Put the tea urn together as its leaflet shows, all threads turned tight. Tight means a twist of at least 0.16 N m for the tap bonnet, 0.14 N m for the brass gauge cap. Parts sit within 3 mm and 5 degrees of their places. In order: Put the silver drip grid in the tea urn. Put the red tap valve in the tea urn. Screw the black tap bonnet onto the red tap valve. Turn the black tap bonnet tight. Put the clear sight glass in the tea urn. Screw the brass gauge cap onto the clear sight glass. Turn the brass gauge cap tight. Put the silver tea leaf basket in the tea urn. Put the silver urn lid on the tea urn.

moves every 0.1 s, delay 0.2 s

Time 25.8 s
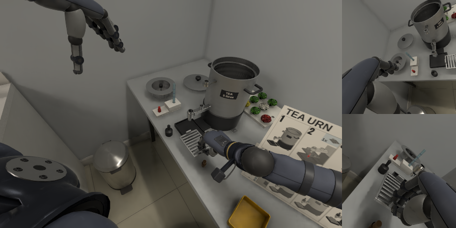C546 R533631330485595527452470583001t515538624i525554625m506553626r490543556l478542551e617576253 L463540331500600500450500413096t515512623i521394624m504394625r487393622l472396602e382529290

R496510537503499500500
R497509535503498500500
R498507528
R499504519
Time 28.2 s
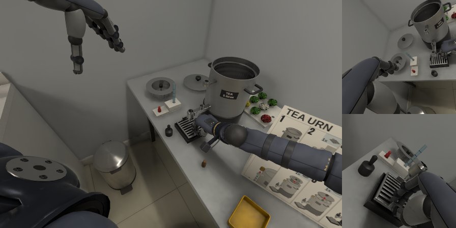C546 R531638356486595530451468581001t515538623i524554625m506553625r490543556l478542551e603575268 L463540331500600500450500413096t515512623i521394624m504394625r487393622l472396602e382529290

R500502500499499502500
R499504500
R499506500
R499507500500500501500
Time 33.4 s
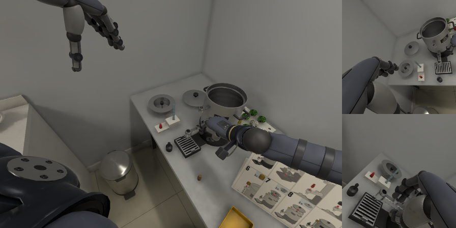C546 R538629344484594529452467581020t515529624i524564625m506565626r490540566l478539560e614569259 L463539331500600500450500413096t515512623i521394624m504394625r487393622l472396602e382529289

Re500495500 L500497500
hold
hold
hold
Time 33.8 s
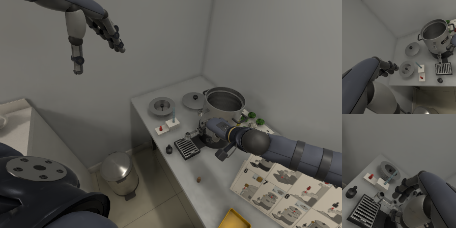C546 R538630344484595528452467581020t515529624i524564625m506565626r490540566l478539560e614569259 L463540331500600500450500413096t515512623i521394624m504394625r487393622l472396602e382529290

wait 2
Lr500504501
Li501500500m501500500r500524499l501512505
Li502500500m502500500r501558481l505543504
Lr502560455l507563481
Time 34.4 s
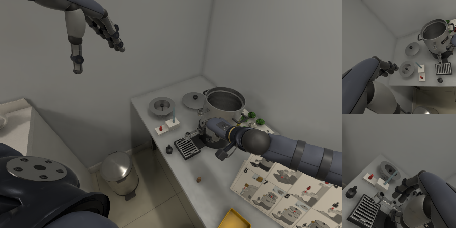C546 R537630344484594529452467581020t515529624i524564625m506565626r490540566l478539560e614569259 L463540331500600500450500413096t515512623i521394624m504394625r487394622l472396602e382529290

Li502500500r502539451l505551456
Lr502512467l503523458
hold
Ll500499491
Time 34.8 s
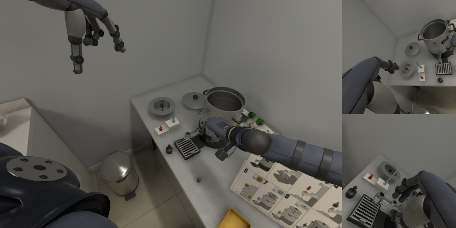C546 R537630344484594529452467581020t515529624i524564625m506565626r490540566l478539560e614569259 L463540331500600500450500413096t515512623i523395624m506394625r489459582l478459586e382529290

L500502501t500495501i500509501m500506500r500499495l500499495
L502510506t500488501i500515501m500512500
L504522512500499500500i500514500m500512500
L507535519500498500500t500487500i500511500m500512500
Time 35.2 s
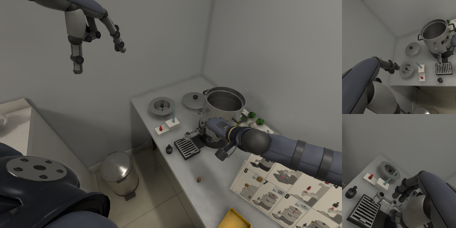C546 R538630344484594529452467581020t515529624i524564625m506565626r490540566l478539560e614569259 L463540331500600500450500413096t515511623i524397625m506395625r490461570l478461561e382530290

L509544525500497500500t500487500i500512500m500512500
L509548527500497500500t500486500i500513500m500512500
L510549527501497500500t500487500i500512500m500512500e502516511
L510549527501497500500t500489500i500512500m500512500
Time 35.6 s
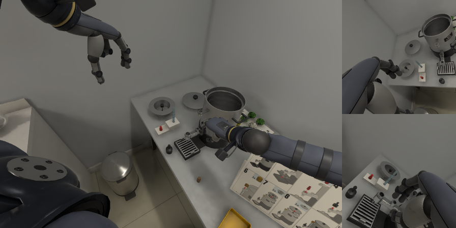C546 R538630344484594529452467581020t515529624i524564625m506565626r490540566l478539560e614569259 L466555339500600499452500412067t515495624i524415625m506411625r490460566l478461560e383538297

L509549526501496500500t500490500i500511500m500512500
L510549527501497500500t500491500i500505500m500511500
L510550529501497500500t500492500i500503500m500505500e512547522
L509551529500496500500t500497500i500501500m500504500e514548517
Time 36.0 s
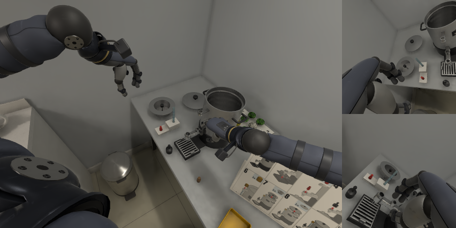C546 R537630344484594529452467581020t515529624i524564625m506565626r490540566l478539560e614569259 L470577351500600500457500410037t515481624i524430625m506426625r490460566l478461560e385547304

L509549528501497500500i500501500m500501500e516546513
L509549526501497500500t500496499i499504499m500504499r500500499
L509549526501497500500t500499500i500501500m500501500r500500499
L509550528501496500500t500495499i500503499m500503499l500500499
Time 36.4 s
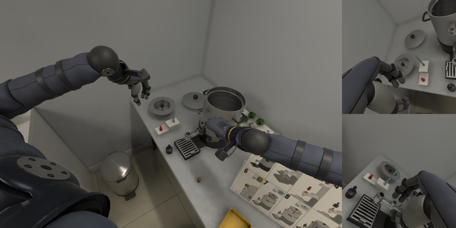C546 R538630343484595528452467581020t515529624i524564625m506565626r490540566l478539560e614569258 L474599363500600499461500408026t515474624i524433625m506433625r490460566l478461560e391568311

L509550529501496500500t500500501i500498500m501499500r500500501l501500500
L509550528500497500500r500500501
L509550527500497500500i500498501l500500501
L509549528501497501500t500501500
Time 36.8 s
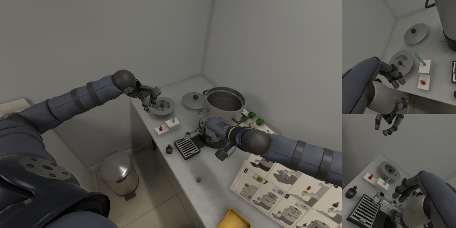C546 R538630344484594529452467581020t515529624i524564625m506565626r490540566l478539560e614569259 L479621375500600500465500406020t515471624i524436625m506435625r490460566l479461559e399585314

L509549528501497500500
L508550527501497500500
L507551526501497500500
L506551521501497500500
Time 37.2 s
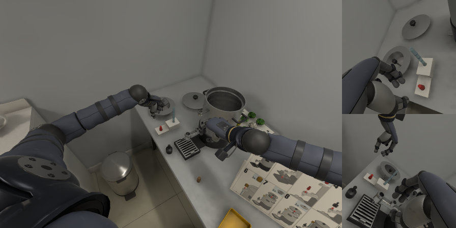C546 R537630344484594529452467581020t515529624i524564625m506565626r490540566l478539560e614569259 L483643387500600499469499405024t515473625i524434626m507434625r490460566l478461560e411598316

L505547516
L502537510501498500500
L500524505
L499512501
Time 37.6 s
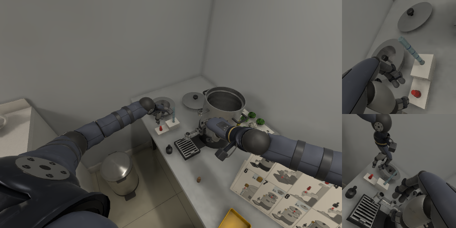C546 R537630344484595528452467581020t515529624i524564625m506565626r490540566l478539560e614569258 L486666396500600499472499404024t515473625i524434626m507434625r490460566l478461560e423607316

L499503500501500500500
hold
hold
hold
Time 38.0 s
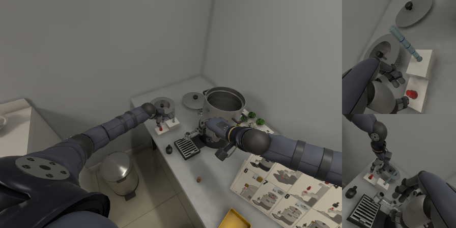C546 R537630344484594528452467581020t515529624i524564625m506565626r490540566l478539560e614569259 L486672398500600500473500404024t515473625i524434626m507434625r490460566l478461560e426610316

L500505500
L500512500
L500517500
L499519500
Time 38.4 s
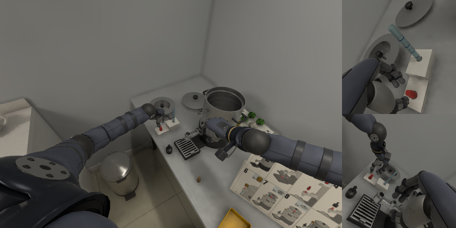C546 R537630344484594528452467581020t515529624i524564625m506565626r490540566l478539560e614569259 L486673398500600500473500404024t515473625i524434626m507434625r490460566l478461560e426610315

L500514500
L500508500
hold
hold
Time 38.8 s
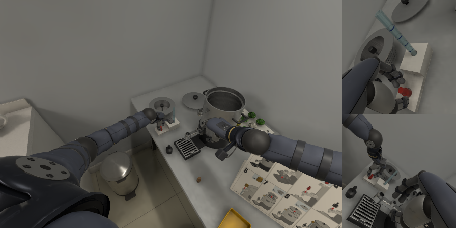C546 R537630344484594528452467581020t515529624i524564625m506565626r490540566l478539560e614569259 L486681398500600500473500404024t515473625i524434626m507434625r490460566l478461560e429612315

hold
Lt500494500i500506500m500504501
hold
Li500506500m500505500
Lt500495500i500506500m500506500
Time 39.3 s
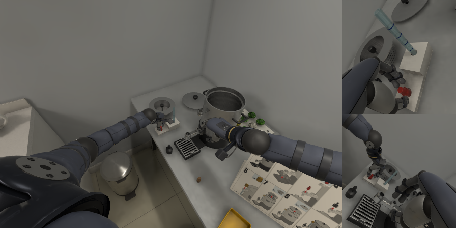C546 R537630344484594528452467581020t515529624i524564625m506565626r490540566l478539560e614569259 L486681398500600500473500404019t515470625i524436626m507435626r490460566l478461560e429612314

Lt500495500i500506500m500506500
Lt500495500i500507500m500506500
Lt500500499i500502499m499506499
Lt500497499i499503499m499502499
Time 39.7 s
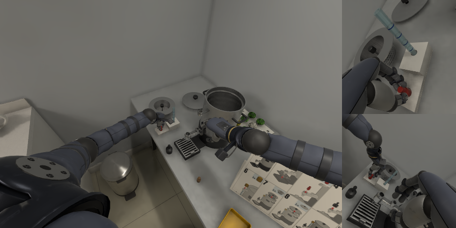C546 R537630344484594528452467581020t515529624i524564625m506565626r490540566l478539560e614569259 L486681398500600500473500404008t515465625i524443626m507442626r490460566l478461560e429612315

Lt501491497i499504498m499503498r500500498l501500498
Lm500501499r500500497l501500497
Lt501492498
Lr500500497l500500497
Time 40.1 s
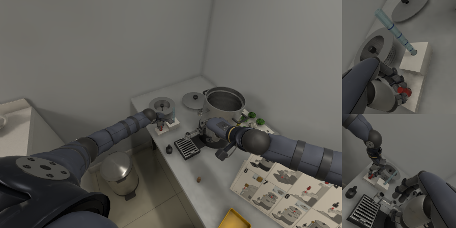C546 R537630344484594528452467581020t515529624i524564625m506565626r490540566l478539560e614569259 L486681398500600500473500404005t515465624i524444626m506444625r490460566l479461559e429612314

Lr500500497
Lm500503499l500500498
Lr500499498l500499498
R504496497499501500500t500492500i499508500m500508500 L500496500r500499498
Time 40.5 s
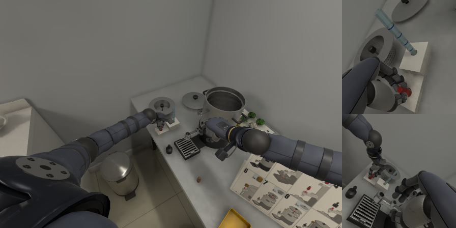C546 R537630344484594528452467581020t515529624i524564625m506565626r490540566l478539560e614569259 L486681398500600500473500404005t515464624i524444626m506444626r490460562l479461556e429612315

R511491492499504499500t500490500i499511500m500510500 L500489500i499505498
R522483485497509498500t500491500 L501478499r500499498e491491504
R532474478495513498500 L502466498500499500500l500499499
R539467474495515498500 L503457496500498500500
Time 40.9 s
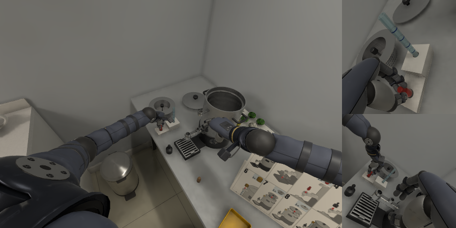C546 R541627341486595528455469584036t515522624i523572626m506572626r490540566l478539560e616568256 L486678398500600500473500404005t515464624i524444626m506444626r490459560l478460554e429612314

R541466472494516498500 L505452493500496500500t501492498
R541466472493517498500 L509451489500494500500
R541466473493517498500 L515454484499494500500r499499499
R542466473493517499500 L521462476499494500500m500503498l500500499
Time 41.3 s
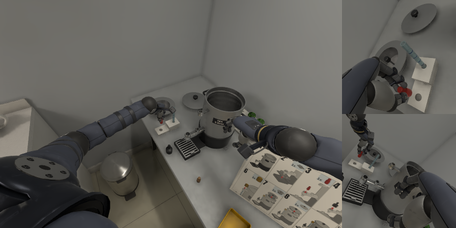C546 R558614330495597522476477594041t515519624i523575626m506574626r490540566l478539560e625558244 L488659396500600501478501402005t515464624i524445625m506444626r490458558l478459553e423607317

R542466473493517500500 L528472468500493500500
R542466472493517500500 L533481463500493501500e518508502
R543466472493517500500 L536487460499494501500e523510502
R543466473493517501500 L536491461499494500500
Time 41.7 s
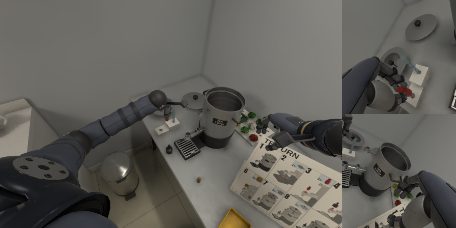C546 R577599317500599513501487599041t515519624i523575626m506574626r490540566l478539560e631548229 L498643384500600501488501401005t515464625i524445625m506444625r490458558l478459552e425607318

R541466474493516501500 L536492464500495500500
R535471477494514501500 L534497473500496500500
R526479483495511501500 L530507487499497500500
R515488491497506501500 L523513498
